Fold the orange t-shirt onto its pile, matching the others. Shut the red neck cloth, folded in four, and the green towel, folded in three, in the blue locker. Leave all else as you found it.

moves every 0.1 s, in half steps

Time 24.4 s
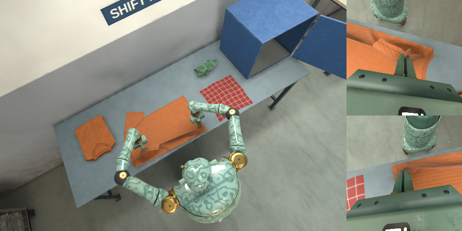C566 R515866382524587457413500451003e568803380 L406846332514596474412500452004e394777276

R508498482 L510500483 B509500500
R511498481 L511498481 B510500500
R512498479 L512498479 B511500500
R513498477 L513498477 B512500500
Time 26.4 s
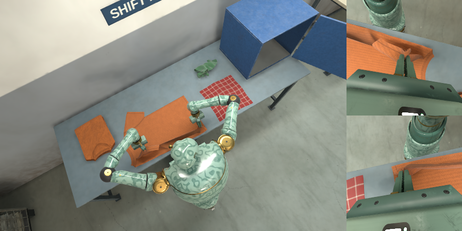C566 R515866382524587457413500451003e573803404 L406846332514596474412500452004e372775281

R517498472 L515498472 B515500500
R514500473 L513498475 B515500500
R514500473 L513500475e496508485 B514500500
R513498475 L513500475e496508485 B513500500
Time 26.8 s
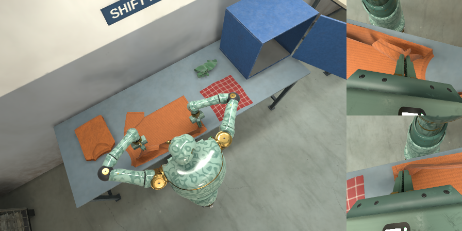C566 R515866382524587457413500451003e573803409 L406846332514596474412500452004e369775283

R513498477 L513500477e498504486 B512500500
R512498479 L512498479e499504488 B511500501
R510500483 L510498483 B510500501
R509500484 L508498482 B510500500
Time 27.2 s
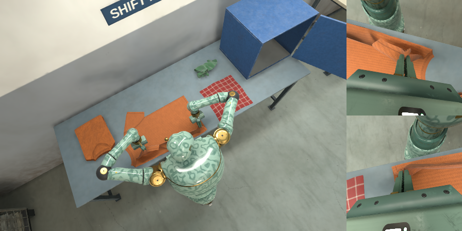C566 R515866382524587457413500451003e572803412 L406846332515596474412500452004e366776284

R509500484 L507500484 B508500500
R508498486 L508500488 B507500500
R506498487 L507498490 B506500500
R503500493 L504498491 B505500500
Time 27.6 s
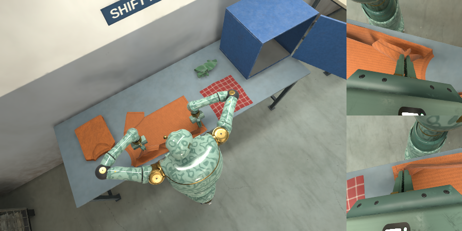C566 R515866382524587457413500451003e572803415 L406846332515596474412500452004e364776285

R502500495 L503500493
B502500500
R503498497 L502498496
hold
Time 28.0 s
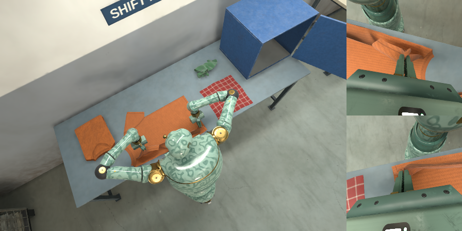C566 R515866382524587457413500451003e572803415 L406846332515596474412500452004e364776285

hold
hold
hold
hold
hold
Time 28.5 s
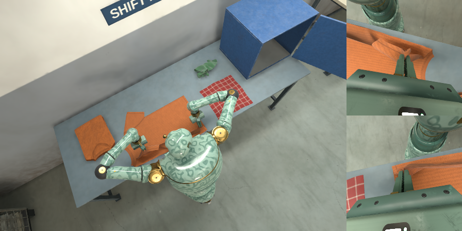C566 R515866382524587457413500451003e572803415 L406846332515595474412501452004e364776285

hold
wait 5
R499502502 L499506502
R498504504498500499500 L498514504498500499500
R497506507495500498500 L496526509495500498500
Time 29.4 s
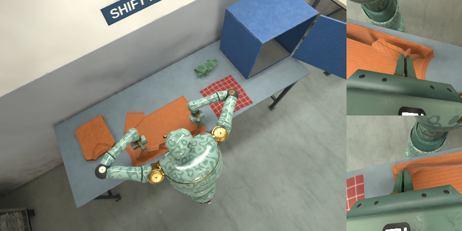C566 R515866382525586456413500451003e572803416 L406848332515595474412500452004e363777286

R495508511493500497500 L494534513495500498500
R492512514494502495500 L493538516495500498500
R492512514494502495500 L492540518493500497500
R493512515493500497500 L489542519493500497500e497524536
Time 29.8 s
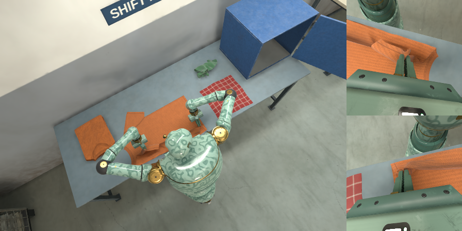C566 R513868385527584452413500451003e569805417 L405855335517594469412500452004e363779293

R494514513493500497500 L488540521494500495500
R495514511495500496500 L488538521495500496500
R495514511495500496500 L487538523495500498500
R494514513493500497500 L488538526495500498500
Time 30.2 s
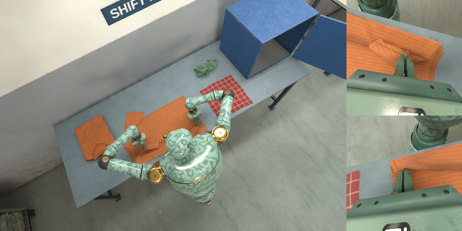C566 R512872388530580448413500451003e565807418 L402864340520591463412500452004e363784301

R494516513493500497500 L488536527495500498500
R495518511495500498500 L486534527495500498500
R496516509495500498500 L486532527495500496500
R496516509495500498500 L486530527497500497500e506528531
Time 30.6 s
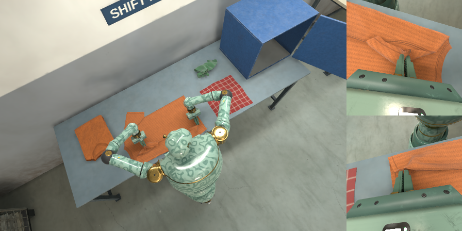C566 R511875390531576443413500451003e562809418 L399872346523588459412500452004e365788309

R496514509497500497500 L486528527496500498500e507526529
R499510506497500497500 L489520519e505520522
R498506504 L493512515498500499500
R499504502
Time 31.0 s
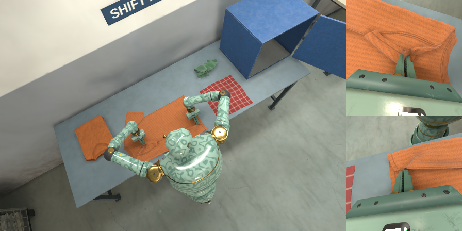C566 R510878392533574441413500451003e560811419 L396877350524587457412500452004e366793314

L500502500
hold
hold
hold
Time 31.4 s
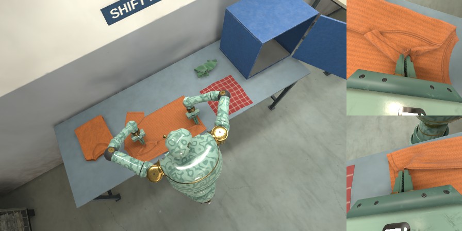C566 R510878392533574441413500451003e560811419 L396877351524587457412500452004e366793314

L497500507
R500500500 L492500514502500501500
R499502502 L488502521505500502500
R498502504 L483504528506500505500
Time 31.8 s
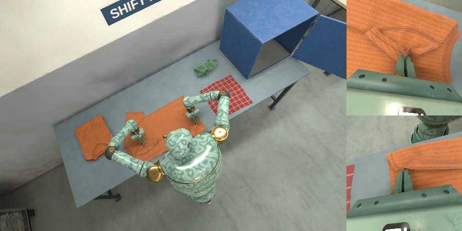C566 R510879393533574441413500451003e559811419 L394878354523588459412500452004e366793316

R498502504 L481504533506498505500
R500502504497500501500 L481504533507498503500
R500502504 L482504531509500504500
R499502506500500500510 L481504527508500506508
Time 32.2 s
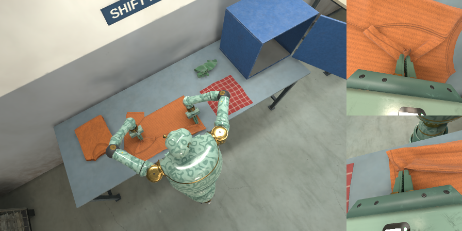C566 R510879394533573440413499451003e559812419 L390879361521591463413500451004e368794319

R499502506502500501504 L486502522506500505500
R499502506502500501505 L486502520507500503510
R501502507 L489504515507500503505
R501502507502500501506 L490504513505500502493
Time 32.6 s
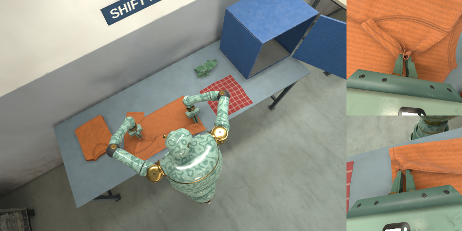C566 R510880395532574441413500452016e559812419 L387880365518593467413500451005e368794320

R503502508 L490502513505500502505
R504500511502500501511 L492500514505500504518
R504500515505500502500 L492500514506500505500
R503500517509500504511 L491500516509500504509
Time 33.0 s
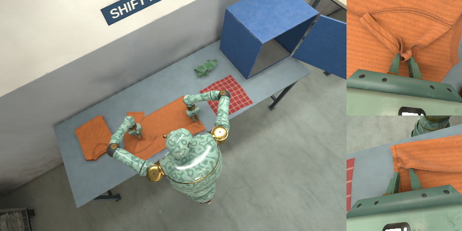C566 R510880398531576443412500452038e560812419 L385880368516594471413500451032e369794321

R503498519511500505500 L490498517511500505500
R500496520510500507504 L489498519512500508505
R495494520512500508500 L489496519512500508500
R493492521514500508500 L488492521514500508500
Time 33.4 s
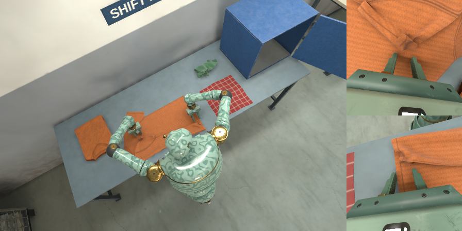C566 R510879403527582450413499452042e562810418 L382880373511597479413499451037e368794320

R487490523516500507500 L488486521518500508500
R487486525518500508500 L488480521520500509504
R484480526519500511500 L488470521521500512500
R482476529519500511503 L488464521521500512500
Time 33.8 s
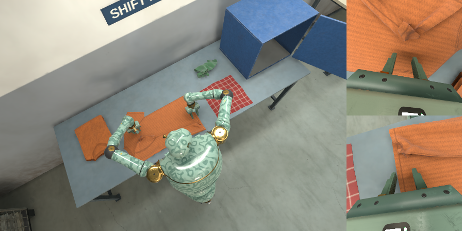C566 R507877407522589460413500451042e564808418 L380876377505600492413500451041e367791317

R481470533519500511500 L486456522519500511500
R479468532517500510503 L486452522519500511504
R477466531516500509500 L486450520517500510500
R479466528516500509500 L490450517516500509500
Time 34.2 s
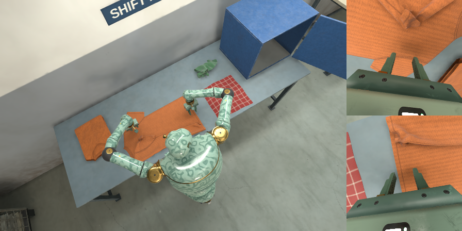C566 R502869415514595473413499451046e564804418 L376865382496600507413500451045e366785312

R483474523513500506500 L492460514512500508500
R489482515507502503500 L494472508509500504500e496496485
R494490508504502502500 L498486504
R497496501502500501500 L499494502502500501500
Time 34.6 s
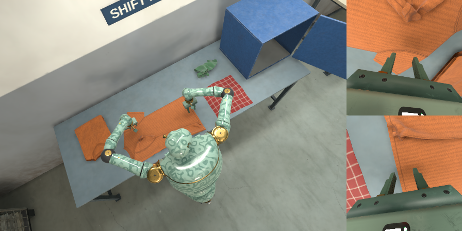C566 R499866418512597478412500452046e564802418 L375860384493599513413500451045e366783310

L500498500
hold
L502500496500500500503
L505502489502500501500
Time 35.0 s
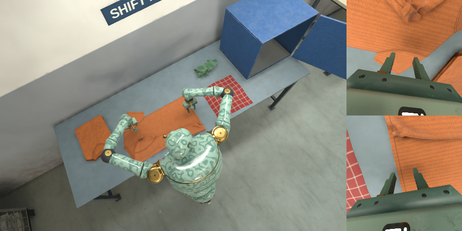C566 R499866418512597478412500452046e564802418 L376860384493599513413500451048e366783309

L511504481505500502500
L519508467511500505500
L524512456514500508504
L526520452516500509500e490498458
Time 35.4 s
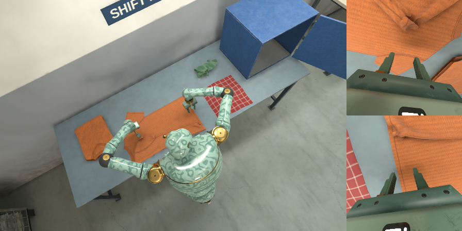C566 R499866418512597478412500452046e564802418 L379862378489597520413500451052e364783303

L525526454516500509500e493500466
L523532458516500509500e492508470
L520534465516500507504e493514477
R500498500 L518538471515500507500
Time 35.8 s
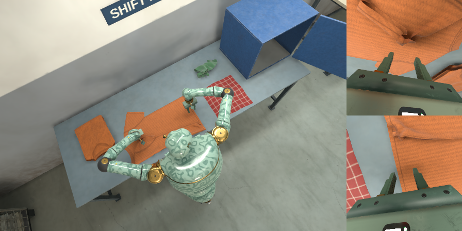C566 R499866418512597478412500452046e564802418 L385869368482593533413500451056e362784296

L515542476512500508500e494520495
L512546483509500504500e501514513
L510548487505500502500e503510523
L507538490e501508518
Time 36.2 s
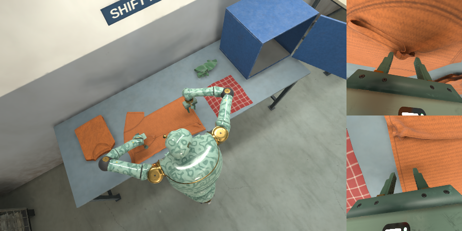C566 R499866418512597478412500452046e564802418 L387879365479590538413500451056e362787298

L502526495e501504513
L501512498
hold
L501500498
hold
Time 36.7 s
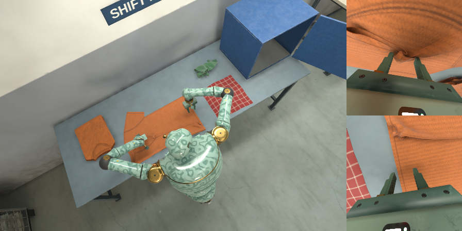C566 R499866418512597478412500452046e564802418 L387881365479590538413500451056e362788300

hold
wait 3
L501496498502500501490
L499494497502500501490
L499496497500500500490
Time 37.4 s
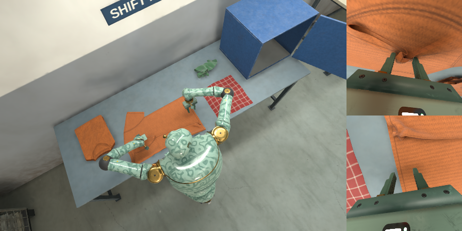C566 R499866418512597478412500452046e564802418 L387881364479590539413500452046e362788299

L501498498499500502490
L500498500499500502490
L500498500500500500490
hold
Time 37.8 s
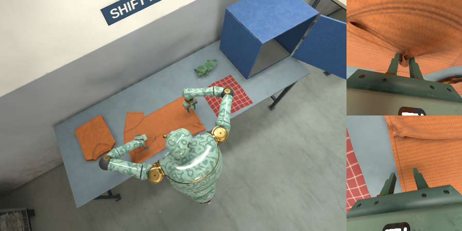C566 R499866418512597478412500452046e564802418 L387881364478590538413500452026e362788299

hold
hold
L501500498500500500490
L501500498500500500490
L501500498500500500497
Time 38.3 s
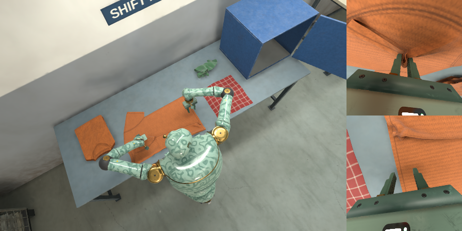C566 R499866418512597478412500452046e564802418 L387881364479590538412500452017e362788299

hold
L500498500500500500493
L500498500500500500493
hold
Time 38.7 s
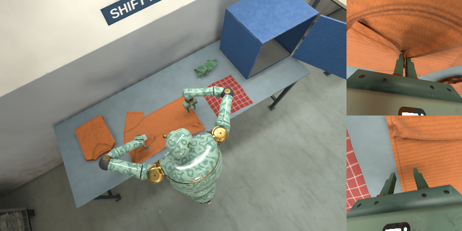C566 R499866418512597478412500452046e564802418 L387881364479590538412500452007e362788299

hold
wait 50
L502492496498500499500
L504482491495500498500
L509468484491500496500
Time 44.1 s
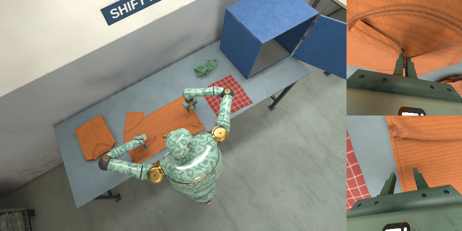C566 R499866418512597478412500452046e564802418 L388878363480591536412500452007e362786299

L512456479488500492500
L513450477486500492500
L513452475484498491500
L517454472482498492500
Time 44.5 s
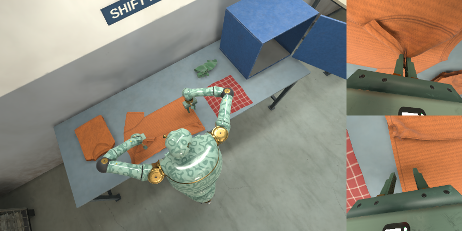C566 R499866418512597478412500452046e564802418 L391868358486595526413500451007e364777294

L518456471482500492500
L518458471483500490500
L517460468481500489500
L517462468481500489500e510478487
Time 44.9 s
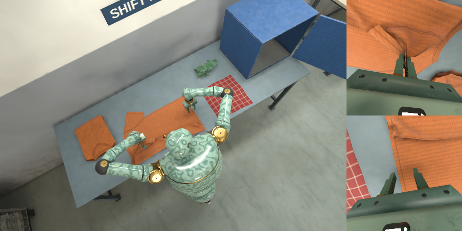C566 R499866418512597478412500452046e564802418 L394860352493599514413500451007e367769291

L519464467481502489500e508482486
L519466467479502488500e509482491
L517468466478500490500e510482493
L517470468480500491500
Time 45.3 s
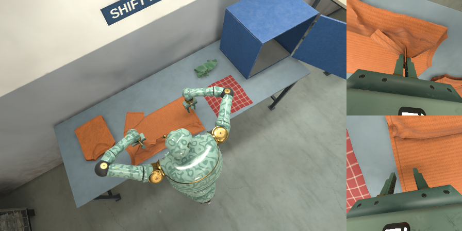C566 R499866418512597478412500452046e564802418 L398852345500600500413500451007e369765288

L518476471484500493500
L513482475487500494500
L508490482491500496500
L504494491
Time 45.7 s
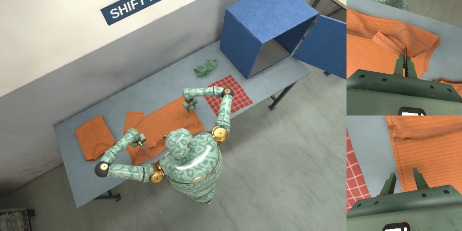C566 R499866418512597478412500452046e564802418 L401849341504600492413500451007e370763287

hold
L501498498498500499500
hold
L500500500
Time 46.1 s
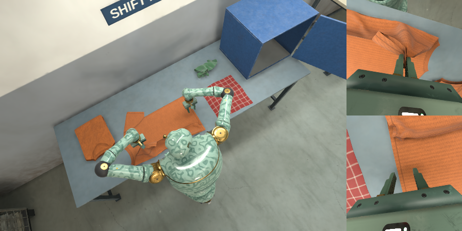C566 R499866418512597478412500452046e564802418 L401849341505599491413500451007e370763287

hold
hold
B498500500
B488500500
B473500500
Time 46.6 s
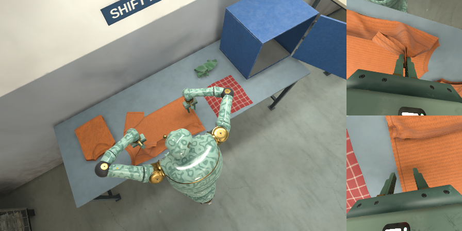C566 R500866417512597477412500452046e565802416 L401850340505599491413500451007e371763285

B459500500
B449500499
B445500499
B447500500
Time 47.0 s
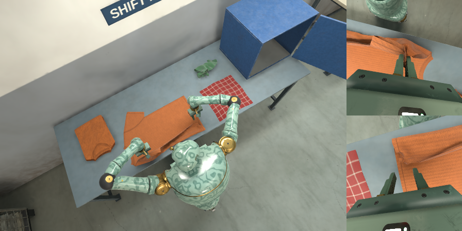C566 R510866399512597478412500452046e575802399 L412849321505599491413500451007e381763268

B452500500
B463500499
B478500500
hold
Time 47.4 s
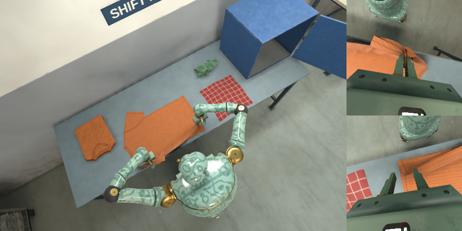C566 R518865385512597478412500452046e582802385 L419849308505600491413500451007e388763254

hold
hold
hold
hold
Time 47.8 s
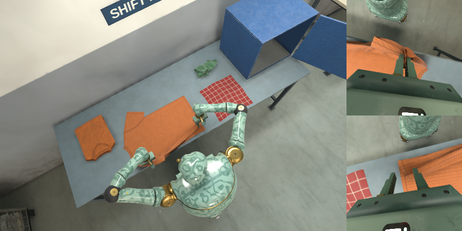C566 R518866385512597478412500452046e582802385 L419849308505599491413500451007e389763254

hold
hold
hold
hold
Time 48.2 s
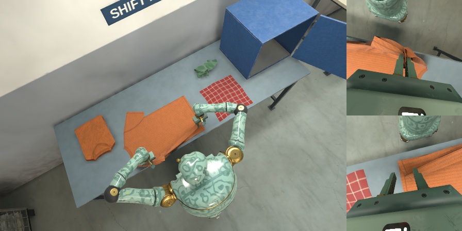C566 R518866385512597478412500452046e582802385 L419849308505599491413500451007e389763254

hold
hold
L498500505496500498500
L492500514495500498500
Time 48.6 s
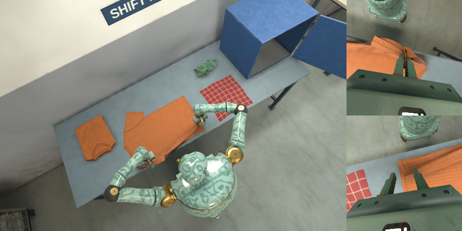C566 R518866385512597478412500452046e582802385 L419849308506599489413500451007e389763255

L487502525490500493500
L482504531486500492500
L477508536483500490500e498520554
L477512540483500490500e492534556
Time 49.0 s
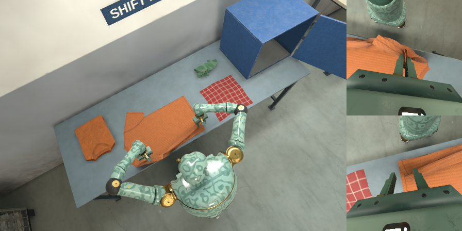C566 R518866385512597478412500452046e582802385 L414851315512597478413500451007e389764264

L477516542488502492500e492538551
L477520542494502495500e492540542
L478524543496500498500e489550539
L478530543e493546539
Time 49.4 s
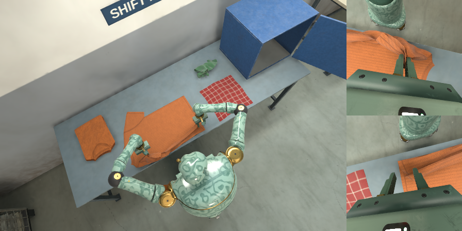C566 R518866385512597478412500452046e582802385 L409856325515595473412500452007e387774274

L477536542500500500500e501534538
L477538540500500500500e505530542
L480538539
L481538537
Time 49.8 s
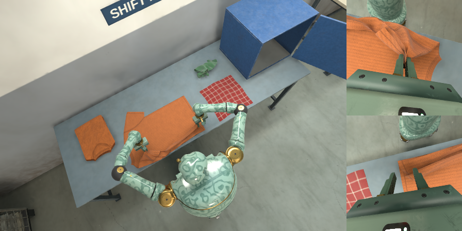C566 R518866385512597478412500452046e582802385 L405863332515595472412500452007e388781283

L479542537505500502500
L479542537
L483542534505500502500
L485538528505500502500
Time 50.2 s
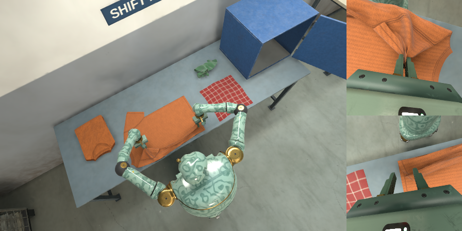C566 R518866385512597478412500452046e582802385 L400872340515595474412500452007e390787290

L488530521505500502500
L492518514e499522506
L498508505
hold
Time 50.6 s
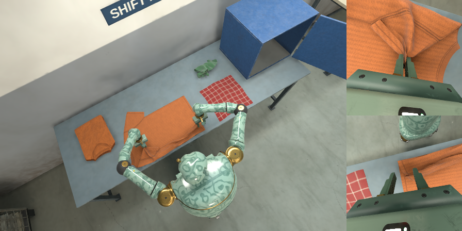C566 R518866385512597478412500452046e582802385 L399877343514596475412500452007e390792292

hold
L500498500502500501500
hold
hold
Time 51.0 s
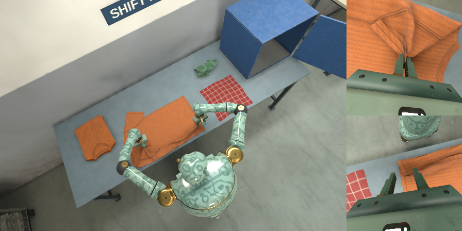C566 R518866385512597478412500452046e582802385 L398877343513596476412500452007e390792292

L497502501
L491504505502500501500
L486508507503500503500
L482510510505500504500
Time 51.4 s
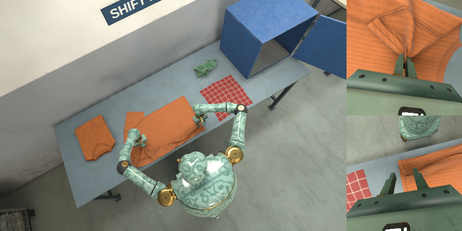C566 R518866385512597478412500452046e582802385 L396878345512597477412500452007e390793292

L480510511507498503500
L482510510507498503496
L486506507506500505497
L493502506505500502516
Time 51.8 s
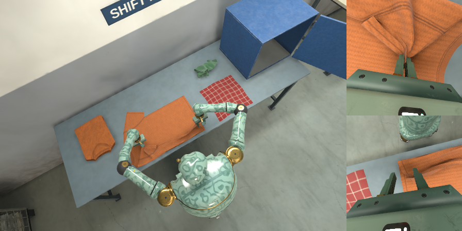C566 R518866385512597478412500452046e582802385 L393880347510598482413500451019e390794292

L497500503504500502500
L500500500502500501515
L500500500502500501500
L500498500504500502508
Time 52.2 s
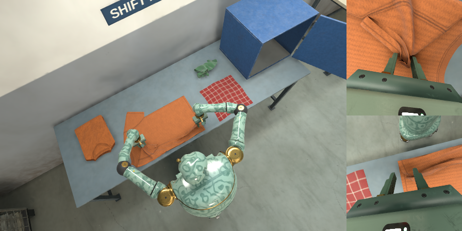C566 R518866385512597478412500452046e582802385 L393880347509598484413500451045e389794292

L499496502506500505500
L497492503510500507500
L497482507516500507500
L495470511520500509500
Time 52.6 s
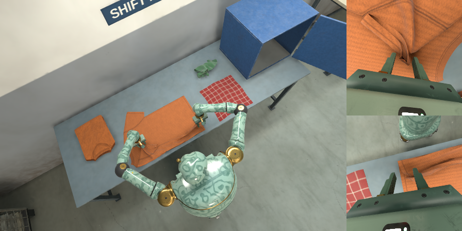C566 R518866385512597478412500452046e582802385 L392878348505599491413500451045e388791288

L494458513519500511500
L493446515519500511500
L493440515519500511500
L493442515517500510500
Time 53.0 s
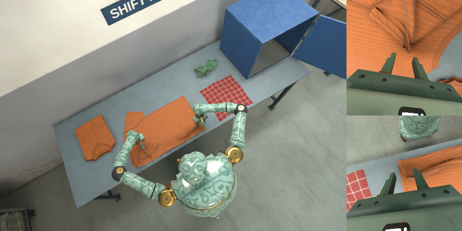C566 R518866385512597478412500452046e582802385 L390867352496600507413500452045e386784282

L495454511514500508500
L497468507509500504500
L498484504
L499494502502500501500
